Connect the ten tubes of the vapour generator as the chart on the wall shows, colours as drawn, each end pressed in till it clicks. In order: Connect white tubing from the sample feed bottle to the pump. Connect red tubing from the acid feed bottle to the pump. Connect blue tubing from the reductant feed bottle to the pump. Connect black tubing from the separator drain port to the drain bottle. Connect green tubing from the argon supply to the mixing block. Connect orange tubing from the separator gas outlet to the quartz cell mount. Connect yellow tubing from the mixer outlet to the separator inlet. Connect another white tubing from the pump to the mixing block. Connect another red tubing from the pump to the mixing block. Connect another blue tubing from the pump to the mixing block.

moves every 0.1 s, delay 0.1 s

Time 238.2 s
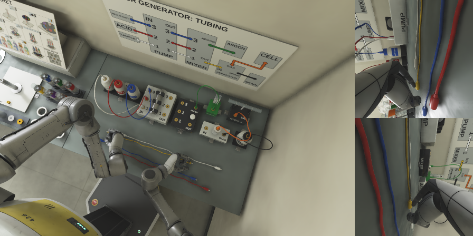C576 R520803262580557481523499597009t516533634i516569636m507547580r489543571e515739178 L415803301427557536455500410014t515470634i516428635m507453580r489456571e411705308

R500499499 L499500500i500501500
R500496501 L500496501
R500493502i500499499 L500493502
R500496506 L504497507
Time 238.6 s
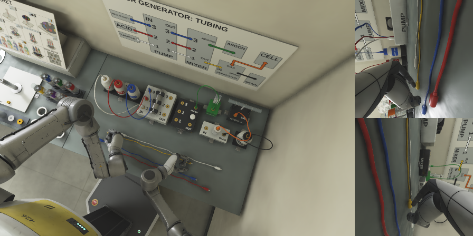C576 R520802262580557481523500597009t516533634i517569636m507547580r489543571e515739178 L415802300427558536455500411014t515470634i516428635m507453580r489456571e411704309

R499502510 L508502511
R499506509i500501500 L506506509
R499508504i500501501 L502508505e496506497
R499507500 L500508501e492510497
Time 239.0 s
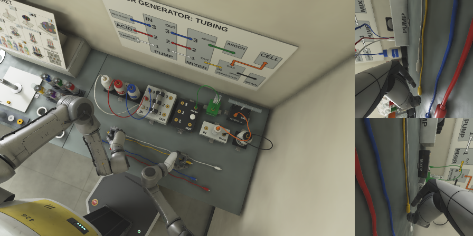C576 R520803266580557481523500597009t516533634i517568635m507547580r489543571e513740181 L417803304427557536456500410013t515470634i516428635m507453580r489456571e411705308

R499505499 L499506499e492509498
R499503499 L498503499
hold
hold
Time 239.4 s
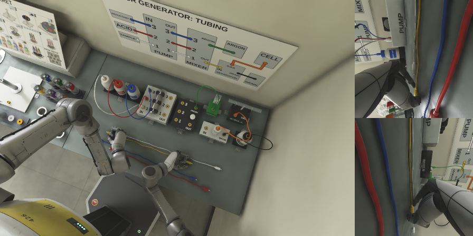C576 R520805266580557481523499597009t516533634i516569636m507547580r489543571e513740181 L417805304427557536455500411014t515470634i516428635m507453580r489456571e409707308

Rt500501500i500497500 Lt500499500i500502500
Rt501504500i501494500 Lt501496500i501505500
Ri501494500
Rt501505500i501492499 Lt501496500i501506500
